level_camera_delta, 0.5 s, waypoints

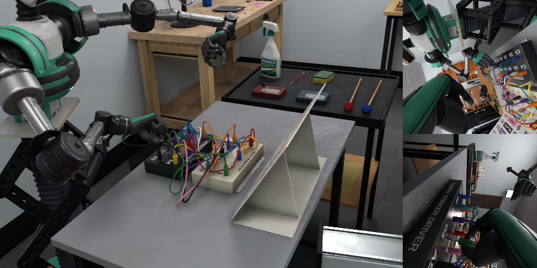R -157 660 1239, 79 54 -29, 44 -17 88, 2, tips 15 35 124, 17 58 125, 7 45 63, -10 43 56, -22 42 51. L 26 476 1451, 24 43 -87, 96 1 27, 8, tips 15 -30 124, 15 -63 125, 6 -43 74, -10 -40 66, -22 -39 59. Base. Camera 1550, -3 46 89, 100 7 0

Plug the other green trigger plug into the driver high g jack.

R493503503500500500498t502514495i501487495m500500500r500499500l500500500 L500500500500500500501t500500500i500500501m500500500r500500499l501499499 B500500500
